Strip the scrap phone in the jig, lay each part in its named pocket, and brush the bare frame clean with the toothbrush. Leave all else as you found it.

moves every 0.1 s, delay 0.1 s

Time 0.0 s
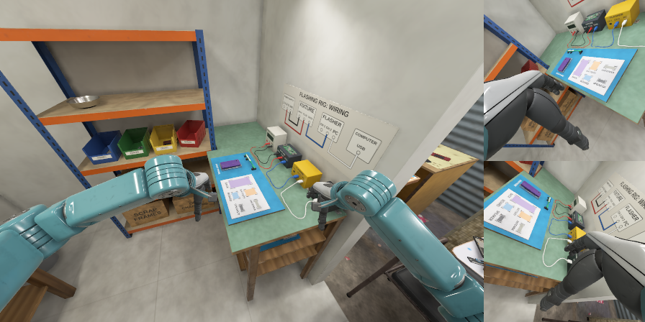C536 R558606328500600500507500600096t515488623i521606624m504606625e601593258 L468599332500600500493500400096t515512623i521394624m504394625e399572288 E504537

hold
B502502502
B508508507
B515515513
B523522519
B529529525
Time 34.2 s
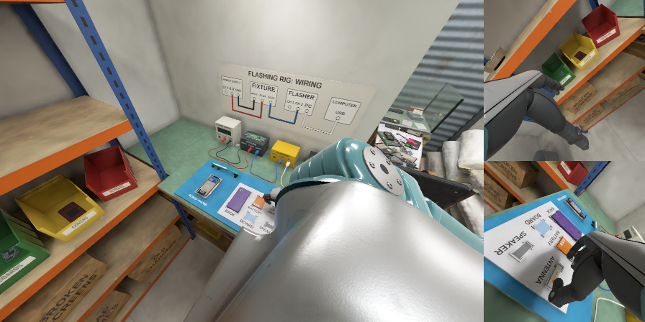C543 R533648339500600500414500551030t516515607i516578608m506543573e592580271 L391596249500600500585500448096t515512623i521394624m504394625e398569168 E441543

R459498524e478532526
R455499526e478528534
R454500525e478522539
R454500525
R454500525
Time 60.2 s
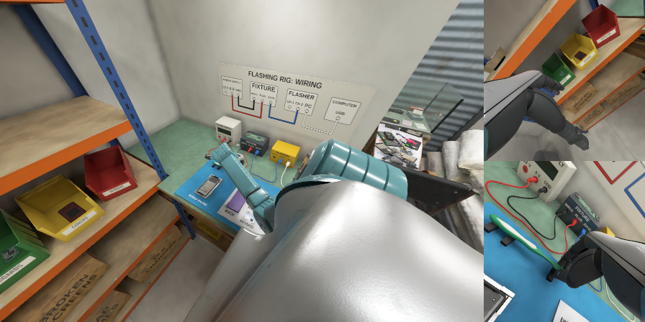C543 R492646388501600500551500586007t515537623i520559625m504559624e522609307 L391596249500600500585500448096t515512623i521394624m504394625e398569167 E441543

Rt501517494i500486495m501495498
Rt501515494i501487495
Rt501514495i500488495m501496498
R499499499t501513495i499490496
R492497495501500501500t501517494i499488495m500495498
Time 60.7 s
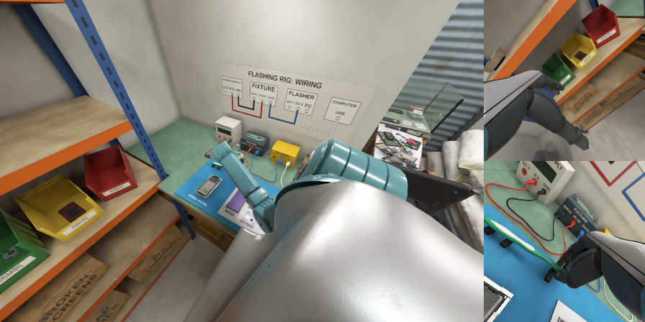C543 R492645388501600500551500586008t515536623i521558625m505559624e521609307 L391596249500600500585500448096t515512623i521394624m504394625e398569167 E441543

R483495490t502522491i500485494m500494498e496500498
R472496484501500501500t503526489i500482492m500492497e496499501
R464498479501501502500t503526488i499482492e495498503
R460500476501501502500m500490496e490499501
R461501476501500502500t504525490i497483493e483499496
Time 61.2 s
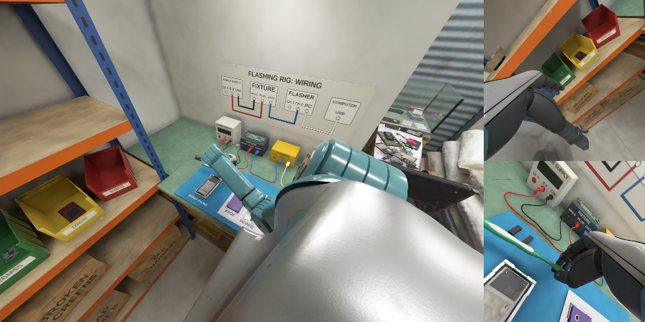C543 R481643381499600501551499586007t515536623i523557625m505560625e519608307 L391596249500600500585500448096t515512623i521394624m504394625e398569167 E441543

R464502479501500502500
R470503482500500502500t504523491i500484493m500492496
R480507488500500502500t502520492i500486494m500494497
R490511493t502516494i500488495m500495498e497500500
R496508497t501514495i499490496m501496498e502499503
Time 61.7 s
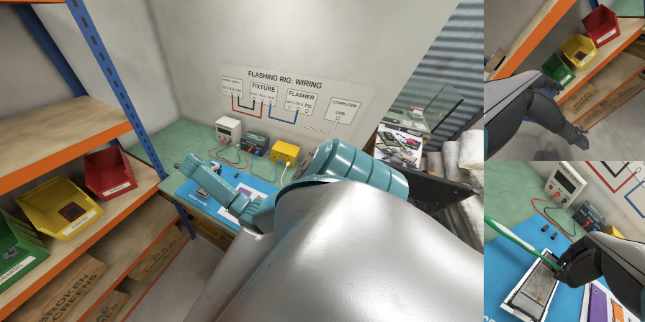C543 R464645371495600503552500586007t515536624i522557625m504559624e511608304 L391596249500600500585500448096t515512623i521394624m504394625e398569167 E441543

Rt501513496i499491497e501499502
hold
Rt502516495i498489496m500495498
R500501500t502517494
R500504500
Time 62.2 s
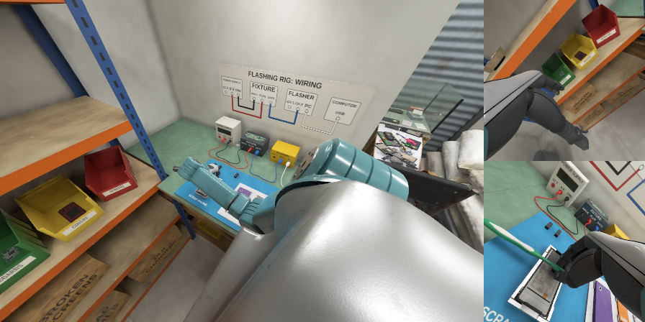C543 R463647371495600503552500586008t515535624i521558625m505559624e511608304 L391596249500600500585500448096t515512623i521394624m504394625e398569167 E441543

R499506501t502516494
R493505505
R486504505
R479504488
R477502470t502517494i500487495
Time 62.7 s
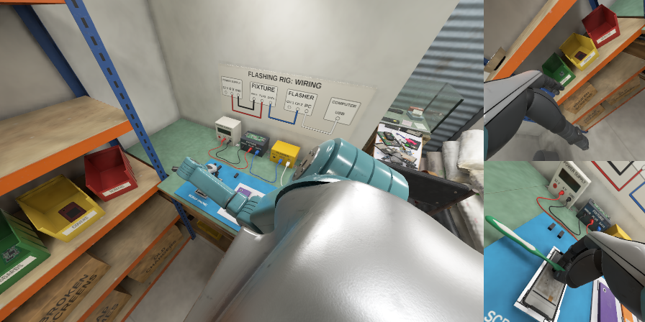C543 R459648372495600503552500586008t515536624i520558625m504559624e507606304 L391596249500600500585500448096t515512623i521394624m504394625e398569167 E441543

R491502469t502518493m500495498
R509503483t502519493i500486495m500494498
R521503510
R523503530
R510503529t502518494i499488495m500495498
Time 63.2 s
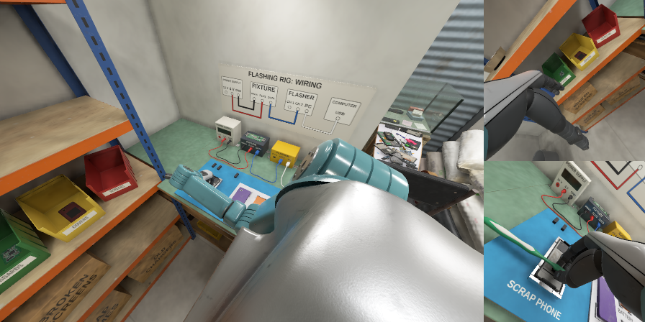C543 R459648365495600504552500586008t515535624i522557625m504559624e509608300 L391596250500600500585500448096t515512623i521394624m504394625e398569168 E441543

R493503515t502516494i499489495m500496498
R480502490t502515495i499490496
R477502470t502514496i499491497m500497499
R491502470t502515494i499490496m501496498
R509502484t502517494i499489495m501495498
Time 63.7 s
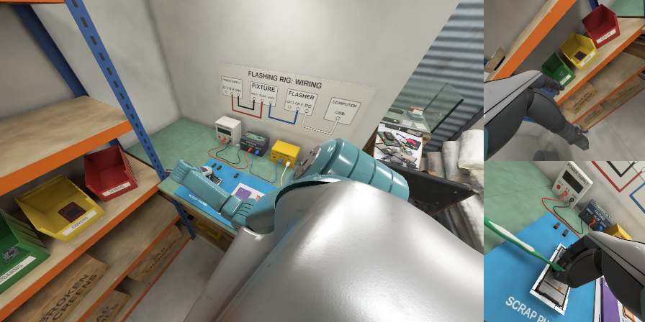C543 R455648366495600503552500586008t515535624i522558625m504559624e505607302 L391596249500600500585500448096t515512623i521394624m504394625e398569167 E441543

R521503510t502516494
R523503529t503519493i498488495m500494498
R510503529t503523490i498485494m500493497
R492502515t504526489i498484493m500493497
R480502490
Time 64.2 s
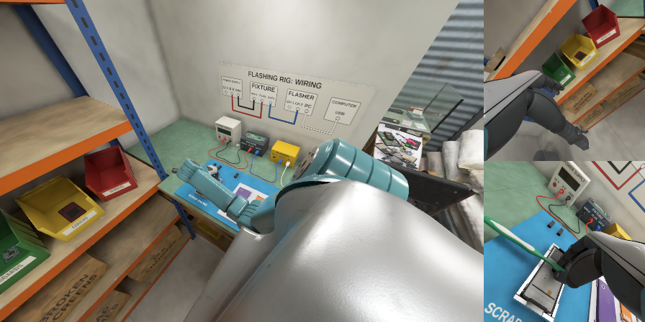C543 R461648372495600503552500586007t515535624i520557625m504558624e508607304 L391596249500600500585500448096t515512623i521394624m504394625e398569167 E441543

R478501470i500482493
R492501470t503524490
R509502484
R520503510t502522492i498485494m500494498
R523503530t502519493i498487495m500495498
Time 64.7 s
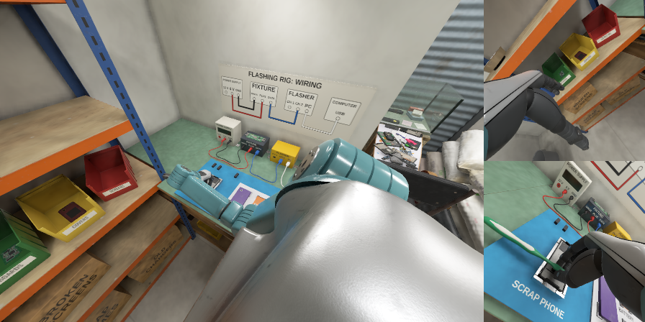C543 R457648363495600503552500586007t516535624i522557625m504558624e508609299 L391596249500600500585500448096t515512623i521394624m504394625e398569168 E441543

R509503530t502517494i498489496m500496499
R492502515t502515495i500491496m500497499
R480502490t502513496i499491497
R478502470i500491497m500497499
R492502470t502514495i499490496
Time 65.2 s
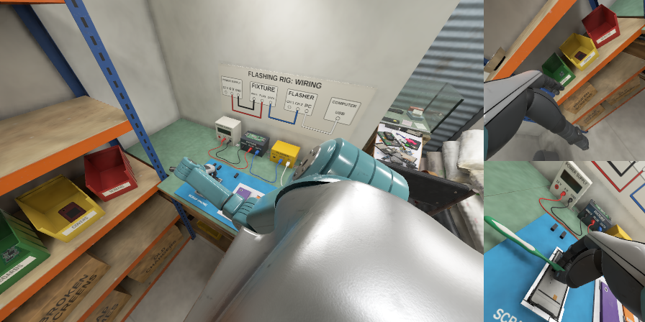C543 R456648368495600503552500586008t515535624i521558625m504559624e505607301 L391596249500600500585500448096t515512623i521394624m504394625e398569167 E441543

R509502484t502515495
R521503510
R523503530t502516494i499489495m500496498
R509503529t502518493i500488495
R492502516t502519493m500495498
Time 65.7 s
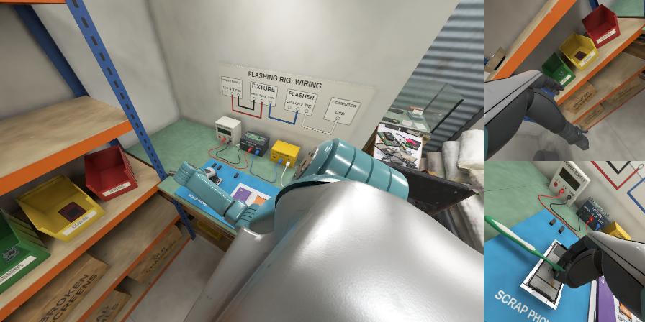C543 R461649368495600503552500586008t515535624i520557625m504558624e509608301 L391596249500600500585500448096t515512623i521394624m504394625e398569168 E441543

R480502490t503524491i499485494m501494498
R478502470t503526489i498483493m501493497
R492501470
R509502484t503523490i500483493m500493497
R520503510t502522491
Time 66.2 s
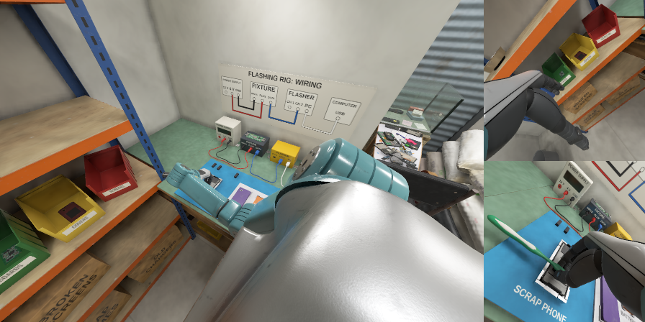C543 R456648363495600503552500586007t515536624i519558625m505558624e506608298 L391596249500600500585500448096t515512623i521394624m504394625e398569168 E441543

R524503529t502520492i501484494m500494498
R517502525t502520492i501485494m500495498
R507502510t502519493i500487495
Rt502517494i500488496m500496499
Ri499489496
